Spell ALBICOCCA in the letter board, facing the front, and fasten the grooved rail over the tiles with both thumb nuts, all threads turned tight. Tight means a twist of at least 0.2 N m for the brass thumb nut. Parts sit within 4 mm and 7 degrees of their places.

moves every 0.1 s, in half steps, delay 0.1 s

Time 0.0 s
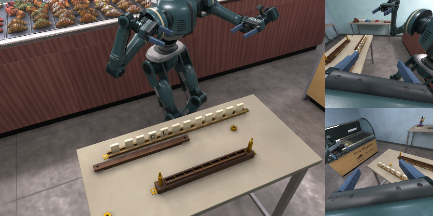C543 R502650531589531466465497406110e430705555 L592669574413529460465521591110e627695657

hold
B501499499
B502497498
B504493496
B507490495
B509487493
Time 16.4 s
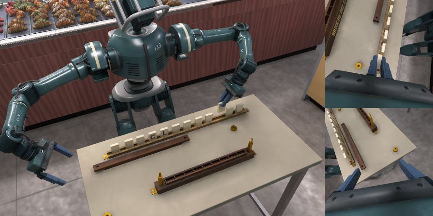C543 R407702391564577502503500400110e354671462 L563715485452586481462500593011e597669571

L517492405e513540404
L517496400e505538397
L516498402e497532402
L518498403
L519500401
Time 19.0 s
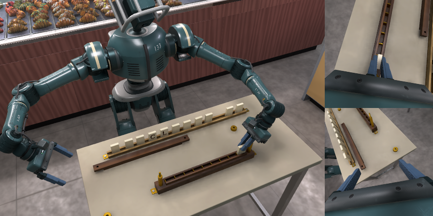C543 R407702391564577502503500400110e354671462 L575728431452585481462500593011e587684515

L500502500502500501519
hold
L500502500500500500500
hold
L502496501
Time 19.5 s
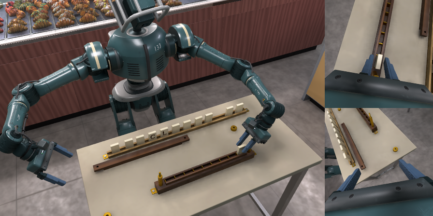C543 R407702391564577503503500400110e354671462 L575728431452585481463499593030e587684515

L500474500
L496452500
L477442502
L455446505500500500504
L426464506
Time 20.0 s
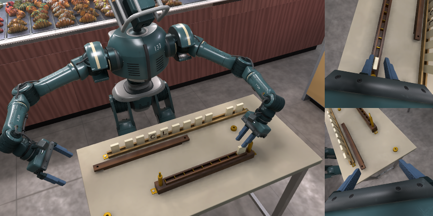C543 R407702391564577502503500400110e354671462 L570717431452586481462499593031e589681516

L403486508
L394500507
L391504508501500503500
L393506509
L393506509498500503500
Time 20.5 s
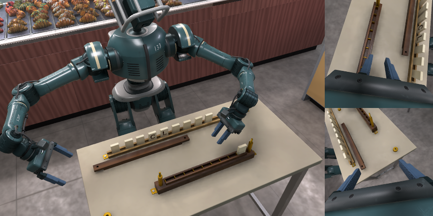C543 R407702391564577503503501400110e354671462 L545715434451585481462499593034e588683516

L394504507
L394502507e483508475
L391504508500500504500e478506467
L393504506
L394504507498500503500
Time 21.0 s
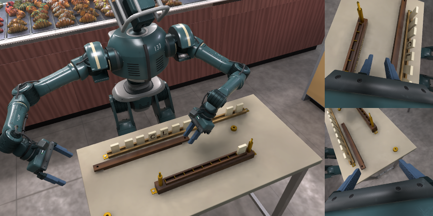C543 R407702391564577503503500400110e354671462 L512716436449583480462499593034e582687508

L394502507
L393502509498500503500
L394502507
L394504507501500503500
L393504509498502503500
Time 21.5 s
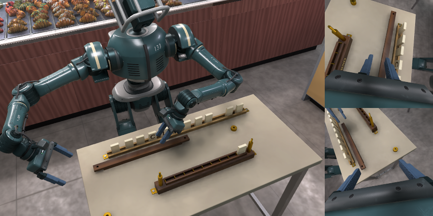C543 R407702391564577502503500400110e354671462 L482717438447582479462499593034e570689496

L394504507498500503500
L393504509
L394504507499500502500
L394504507498500503500
L396508508
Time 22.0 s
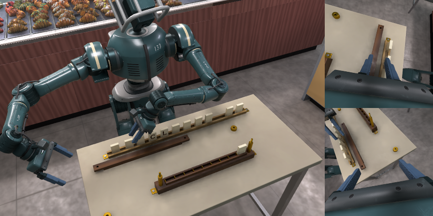C543 R407702391564577502503500400110e354671462 L453718441445580478462500593034e550690484

L403510508
L428518507
L456522503
L480516502
L493504500
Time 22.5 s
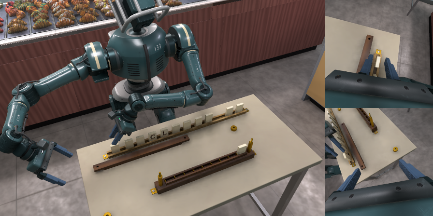C543 R407702391564577503503500400110e354671462 L436722442444580478462500593034e537691480

hold
hold
L500514500
L499530502499502502500
L499538502
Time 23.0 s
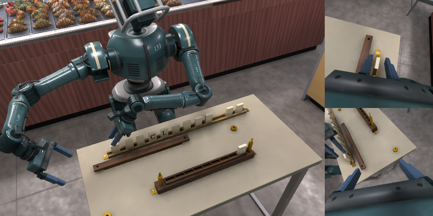C543 R407702391564577502503500400110e354671462 L435726443444580478463500593034e536694481

L500536500
L502532501
L502526501
L500516500
hold
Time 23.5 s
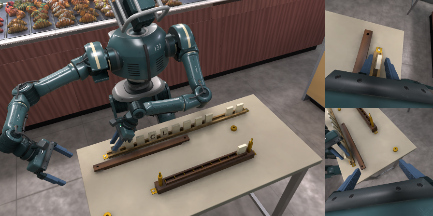C543 R407702391564577502503500400110e354671462 L436733443443579478463500593034e537697483

hold
L499498502500500500466
hold
hold
hold
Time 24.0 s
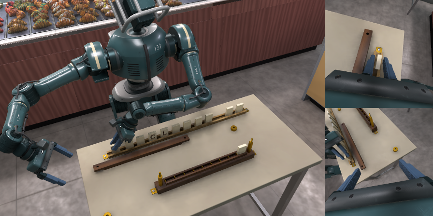C543 R407702391564577502503500400110e354671462 L435733443443579478463500593015e537697483

hold
hold
L500496500
L500476500
L501452498
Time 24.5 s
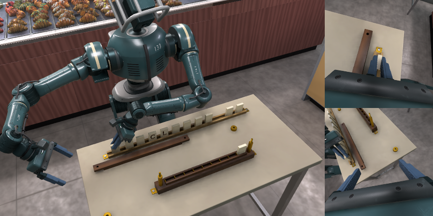C543 R407702391564577503503500400110e354671462 L435731443443579478463500593011e537696482

L506428499
L517416499
L546432498
L576458495
L595480491
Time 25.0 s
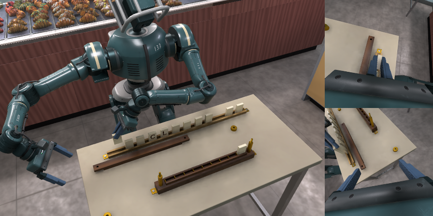C543 R407702391564577503503500400110e354671462 L445714442443579477463500593011e545688481

L604492492
L605498495
L605500495
L606500493
L604500492
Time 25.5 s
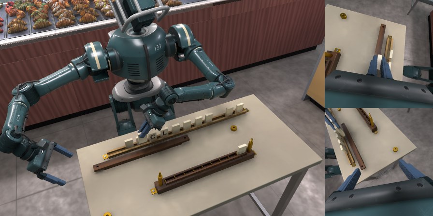C543 R407702391564577503503500400110e354671462 L474713440443579477463500593011e566688493

L603500493
L603500493
L606498493
L606498493
L604498492
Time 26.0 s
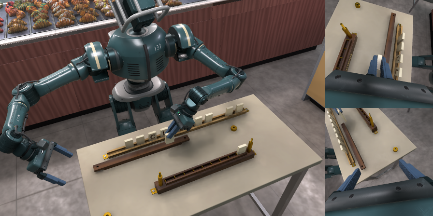C543 R407702391564577503503500400110e354671462 L500712438444579477463500593011e578688504

L606498493
L603500493
L603500493
L604498492
L605498490
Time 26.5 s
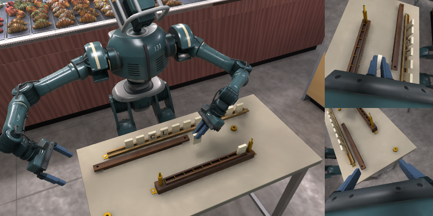C543 R407702391564577502503500400110e354671462 L532712436444580478463500593011e588686517

L602502481
L594506469
L569514453
L542524444
L520536456
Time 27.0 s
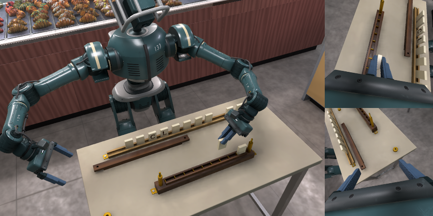C543 R407702391564577502503500400110e354671462 L554715426444580478463499593011e586684512

L509540478
L503528492
hold
hold
hold
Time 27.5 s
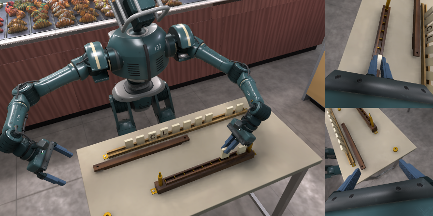C543 R407702391564577502503500400110e354671462 L555721423444580478463500593011e584685510

hold
L500510500
L500520500500498500500
L500522500
L500520500
L498520499
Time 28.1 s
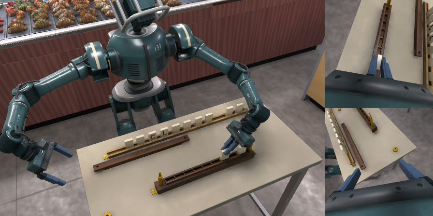C543 R407702391564577502503500400110e354671462 L555724423444580477462500593011e584687510

L500518500
L500510500
L500504500
hold
hold
L500502500500500500519
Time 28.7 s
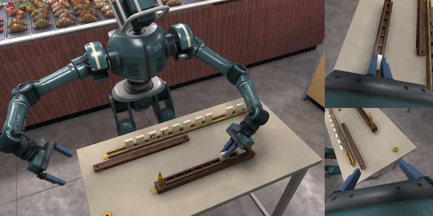C543 R407702391564577502503500400110e354671462 L555727423444580477462500593011e583688510

hold
hold
hold
hold
hold
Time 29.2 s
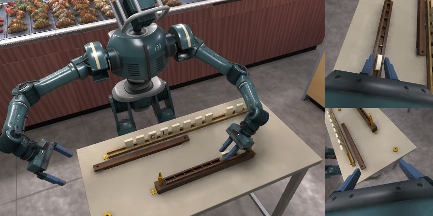C543 R407702391564577503503500400110e354671462 L555728423444580477462500593030e583688510

L500488500
L499466502
L496448510500500500504
L491442522
L482456548
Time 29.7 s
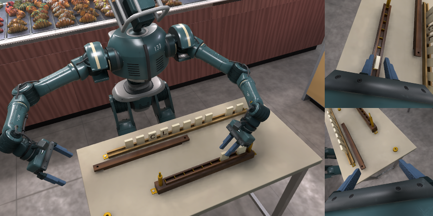C543 R407702391564577503503500400110e354671462 L554720424444580477462500592034e586685512

L473478573499500502500
L467496590
L465504594
L464508595501502503500
L464510595
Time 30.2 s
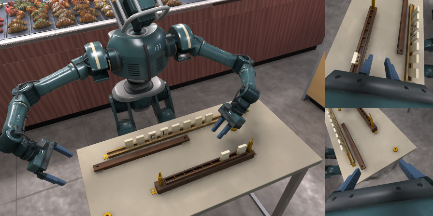C543 R407702391564577503503501400110e354671462 L546716446444579476462501592034e594686534

L465510594
L465508594498500503500
L465510594
L466514592501502503500
L472520575
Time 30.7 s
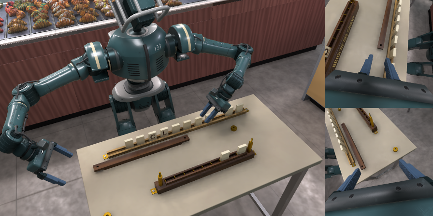C543 R407702391564577503503500400110e354671462 L537718472442578475462501592034e598681557

L483524550
L490520527
L496510510
hold
hold
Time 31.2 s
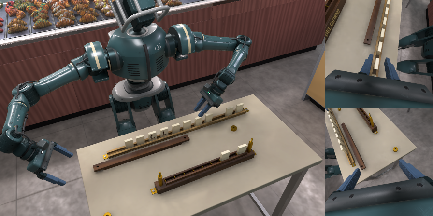C543 R407702391564577503503500400110e354671462 L533722482441577476463500593034e597678563

hold
L502516501
L502530501
L503538499
L501538498
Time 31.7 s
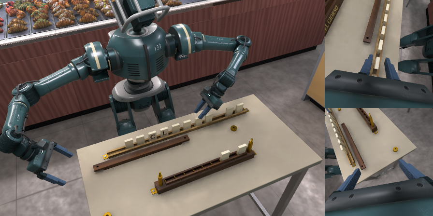C543 R407702391564577502503500400110e354671462 L534728482441577477463500593034e597680563

L500534500
L499528502
L500516500
hold
hold
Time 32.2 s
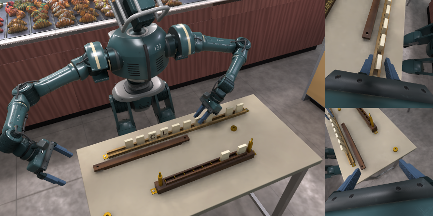C543 R407702391564577502503500400110e354671462 L534734482441577476463500593034e597682563

L500500500500498500466
hold
L502500501500500500500
hold
L500500500
hold
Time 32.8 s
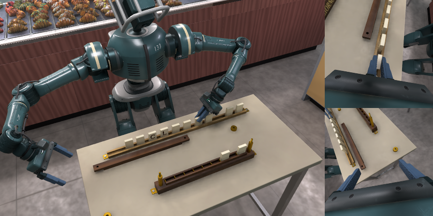C543 R407702391564577502503500400110e354671462 L534734482441577476462500593011e597681563

L500496500
L500474500
L499448497
L500426493
L500414481e505484480
